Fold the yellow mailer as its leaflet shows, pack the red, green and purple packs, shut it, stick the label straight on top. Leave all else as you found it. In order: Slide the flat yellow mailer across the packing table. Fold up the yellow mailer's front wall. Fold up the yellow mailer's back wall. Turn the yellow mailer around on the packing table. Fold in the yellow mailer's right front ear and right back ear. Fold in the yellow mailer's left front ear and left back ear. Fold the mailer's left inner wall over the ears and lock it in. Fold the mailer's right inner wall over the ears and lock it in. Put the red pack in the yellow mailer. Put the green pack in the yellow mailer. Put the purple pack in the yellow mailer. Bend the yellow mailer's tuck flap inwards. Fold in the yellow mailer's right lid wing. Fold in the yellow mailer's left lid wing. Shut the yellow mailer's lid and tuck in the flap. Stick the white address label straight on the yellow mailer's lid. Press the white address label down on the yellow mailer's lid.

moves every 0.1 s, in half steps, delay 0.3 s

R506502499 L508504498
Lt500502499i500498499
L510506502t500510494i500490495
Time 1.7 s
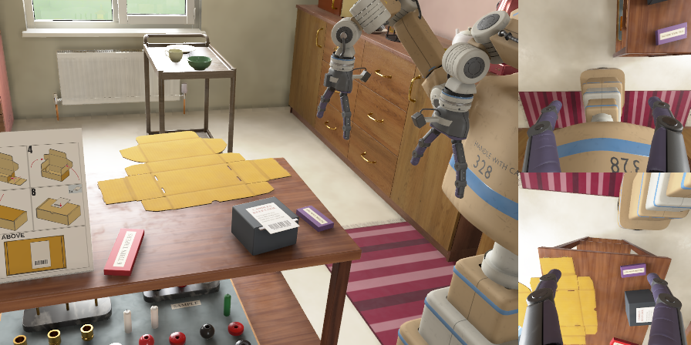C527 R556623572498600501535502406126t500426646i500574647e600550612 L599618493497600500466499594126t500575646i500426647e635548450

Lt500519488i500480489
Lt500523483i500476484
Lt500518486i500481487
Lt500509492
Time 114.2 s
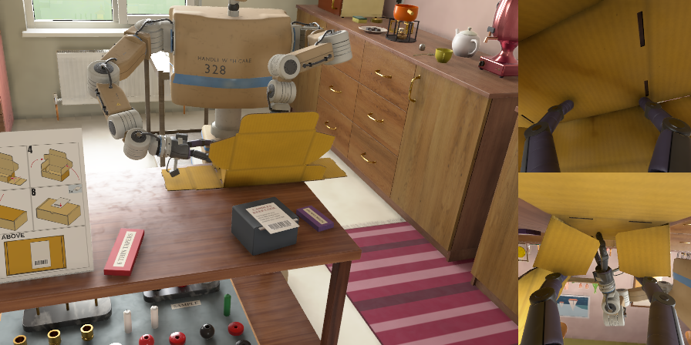C527 R483656591595515528472501596101t500437649i500555651e393620627 L522672594499595470600501499098t500560646i500445646e563590647

Rt500507498i500492498
Rt500508498i500491497
R499502503t500509498i500490497
Rt500513497i500486496
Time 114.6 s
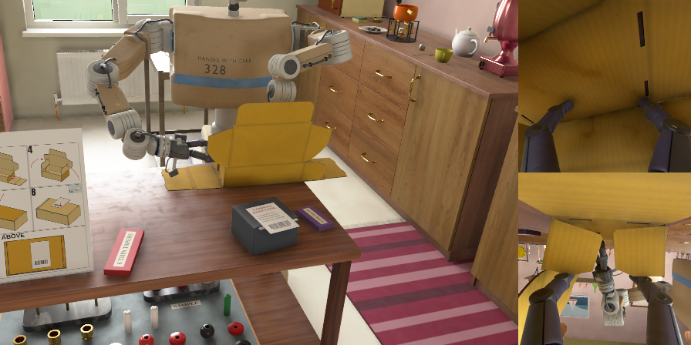C527 R482656591595515528472501596082t500447650i500545651e392620627 L522672594499595470600501499098t500560646i500445646e563590647

R500502504t500514497i500487496
Rt500506499i500496498
Rt500499500i500504500
Rt500495501i500508501
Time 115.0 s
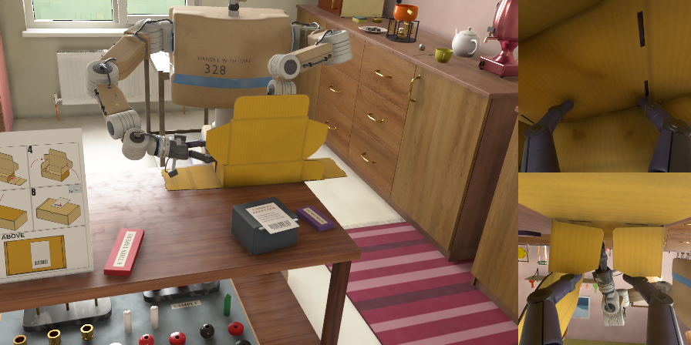C527 R482657591595516528472501596061t500458647i500535648e392620627 L522672594499595470600501499098t500560646i500445646e563590647

R500498504t500495500i500508501
R500500504t500496500i500507500
Rt500497500i500506500
R502502504t500498500i500505500
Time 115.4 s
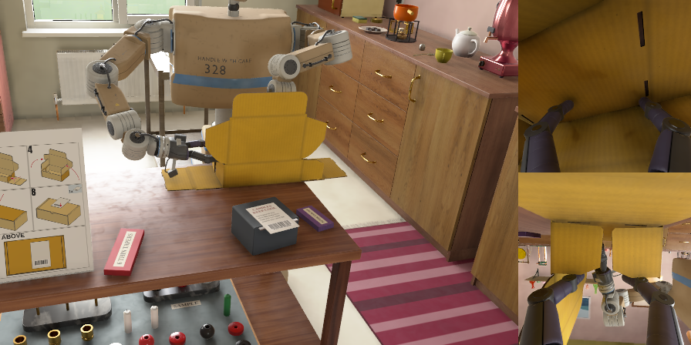C527 R482657592595516528472500596058t500460646i500535646e392620627 L522672594499595470600501499098t500560646i500445646e563590647

Rt500498500i500504500
Ri500504500
hold
hold
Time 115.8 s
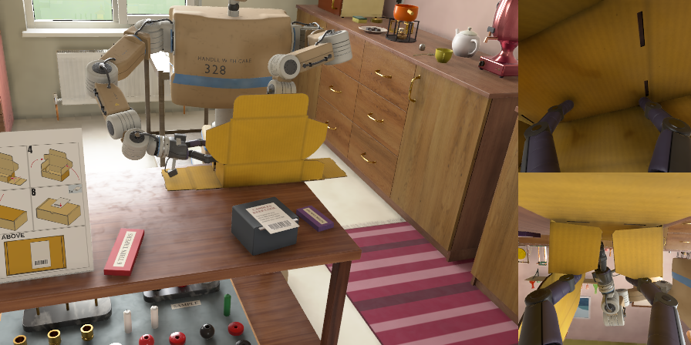C527 R482657592595516528472500596067t500457646i500540646e392620627 L522672594499595470600501499098t500560646i500445646e563590647

R503506505t500499500 L500496513502504499500
R503510505 L498476523502506499500t500505500i500491500
R503512505 L499454530499508498500t500525493i500473494
L504436534497510499500t500537484i500460484e522446516
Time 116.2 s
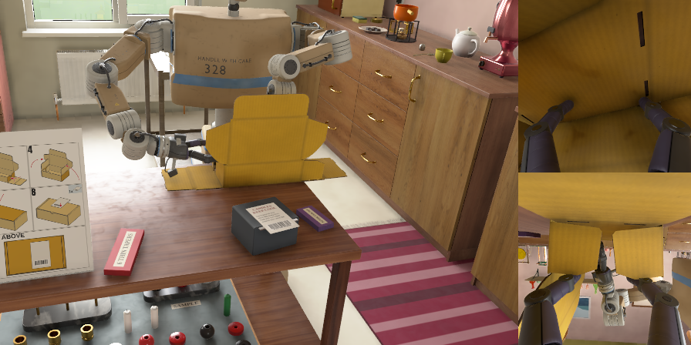C527 R482657592595516528472500596069t500456646i500541646e392620627 L522672594499595470600501499098t500560646i500445646e563590647

R501512506i500503500 L525422548494516501500t500533482i500464483e551432530
L548416558489524501500i500478487e586436546
L567430565484532504500t500507493
L579450563480538506500
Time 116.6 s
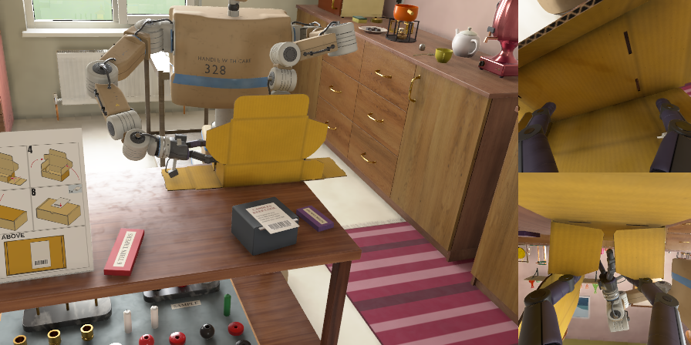C527 R482657592595515528471501596068t500456646i500541646e392620627 L522665599498595469600500493126t500583640i500419642e567584649

L588476558480546508500t500501499
L594492555478552509500
L595502550476558515500
L590504544477562516500
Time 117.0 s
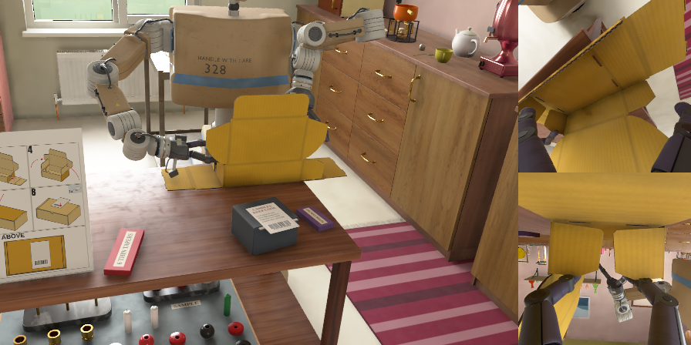C527 R482657592595515528471501596068t500456646i500541646e392620627 L536650612486590459595500469126t500601627i500398629e589575661

L575506527478562518500
L556512509480564522500
R497512504 L547532487482566525500
L539550471482564527500
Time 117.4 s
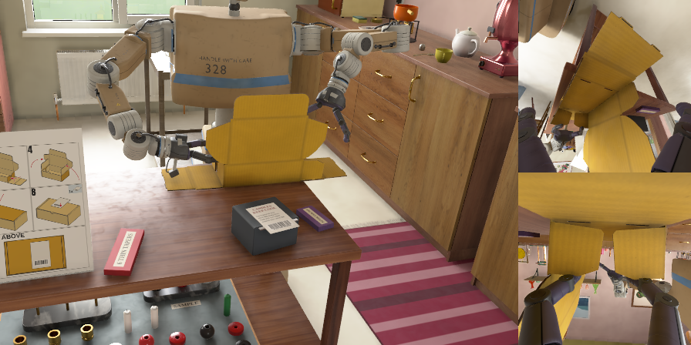C527 R482657592595516528472500596068t500456646i500541646e392620627 L554650622459580456574501433126t500602626i500398629e618588688

L525562469486550521500
L505564475489532514500
L469554480496514506500
L440544479
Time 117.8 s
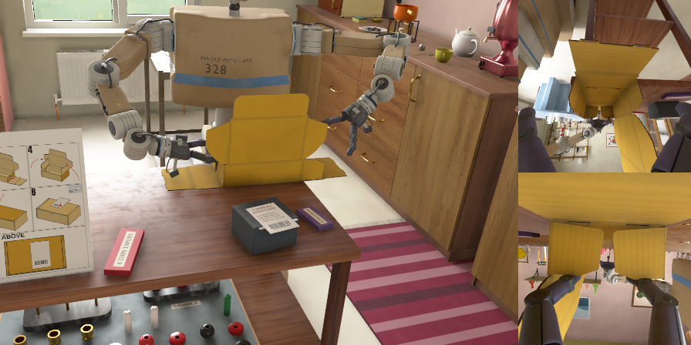C527 R482657592595516528472500596068t500456646i500541646e392620627 L562656620432567470542502409126t500602626i500398629e622597695

L428530478
L437516483
L461508491
L483500498
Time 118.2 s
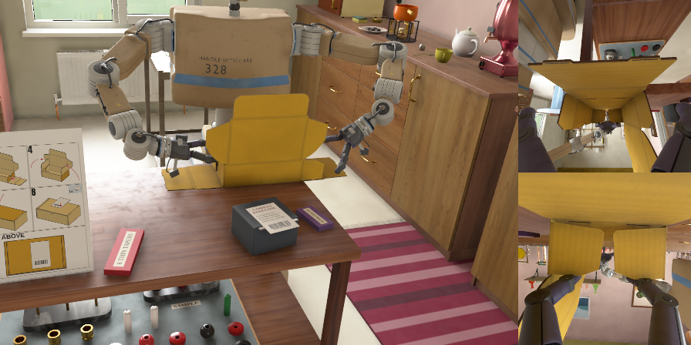C527 R483657592595516528472501596067t500457646i500541646e392620627 L558668615424561479527501404126t500602626i500398629e617604684

hold
hold
hold
hold
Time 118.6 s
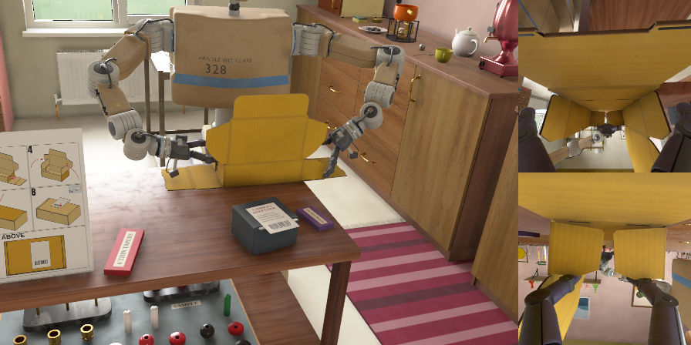C527 R482657592595516528471501596067t500457646i500541646e392620627 L549671612424562478528501404126t500602626i500398629e615606681

L498498501
L497498499
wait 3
Lt500488510i500513508
L499496503
R498514505 L500496504497500499500t500488510i500511507
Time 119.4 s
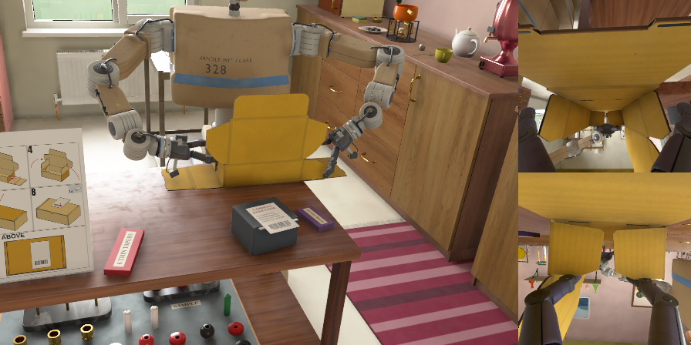C527 R482657592595516528471501596067t500457646i500541646e392620627 L549671612424562478528501404126t500602626i500398629e615606680

Lt500487509i500509506
L499496503t500487508i500514509
R497516504 L498494501t500493504i500514508
Lt500501499i500503501
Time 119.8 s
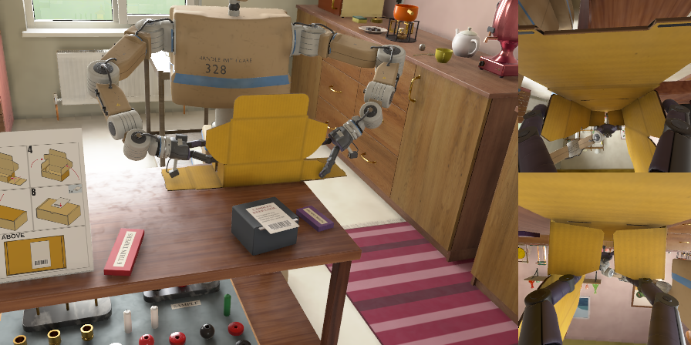C527 R483657592595516528471501596067t500457646i500540646e392620627 L549671612424562478528500404126t500589637i500410637e615606681

L496496500t500499500i500503501
L494494501i500501500
L494492501t500495503i500504502
L493492499t500495502i500505502
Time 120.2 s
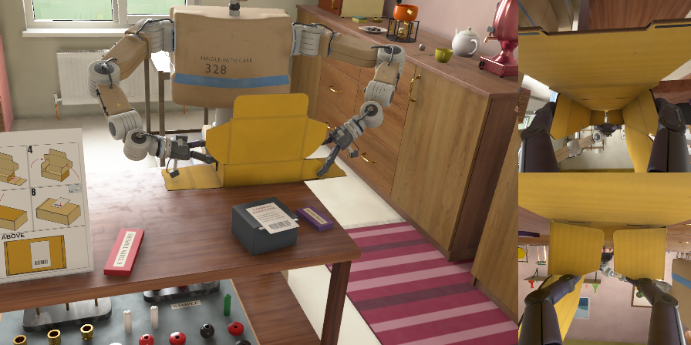C527 R483657592595515528471501596066t500457646i500540646e393620627 L550670612424561478528500404126t500582642i500420643e615606681

L490494498t500496502i500505502
L490494498t500497502i500504502
L491494500i500503502
L491494500t500490504i500510505
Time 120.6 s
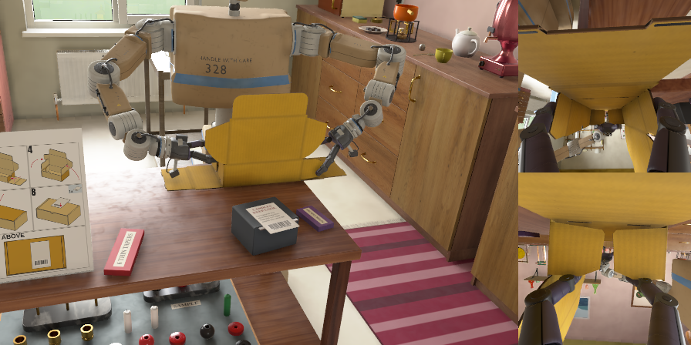C527 R483657592595516528471501596066t500457646i500540646e393620627 L549669612424561477528500404126t500577644i500422644e615605681

L490496498t500489504i500512505
L490496498t500490504i500512505
L490496498t500493502i500511503
Lt500494501i500509502
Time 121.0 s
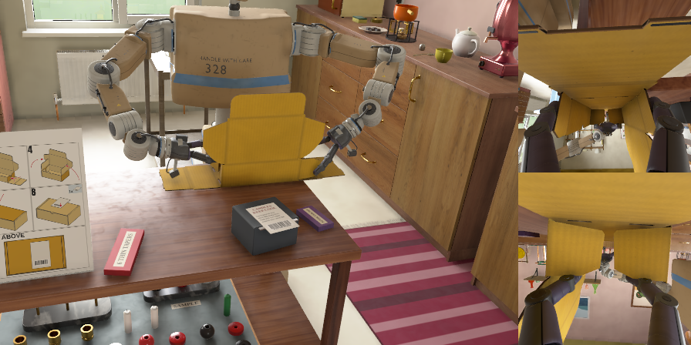C527 R483657592595516528471501596066t500457646i500540646e393620627 L548669612424561478528500404126t500571647i500428647e615605681

hold
Lt500496500i500506501
Lt500495500i500506500
Lt500495500i500507500
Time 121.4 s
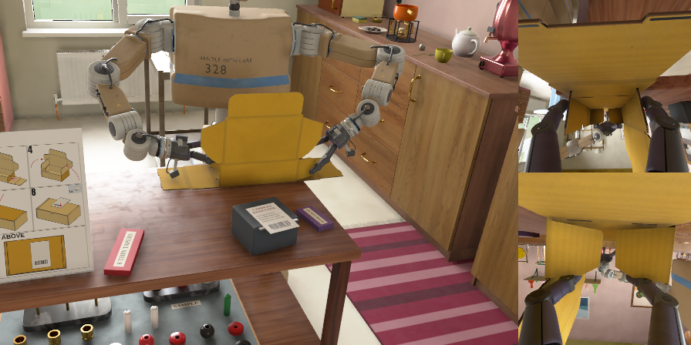C527 R483657592595516528471501596067t500457646i500540646e393620627 L547669612424562478528500404110t500564649i500437650e615605680

Lt500495500i500507500
L493498499t500494500i500507500
L480500497t500494500i500507500
L470500493t500494499i500507499e487496480
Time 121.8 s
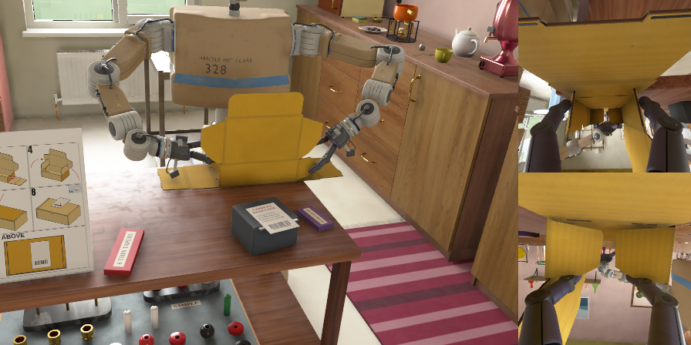C527 R483657592595516528471501596067t500457646i500540646e393620627 L547669611424562478528500404103t500561649i500440649e615605680

L459500490t500494499i500507499e484502477
L451498487t500494499i500507499e480504470
L443500486t500495499i500505499
L443500485i500503499
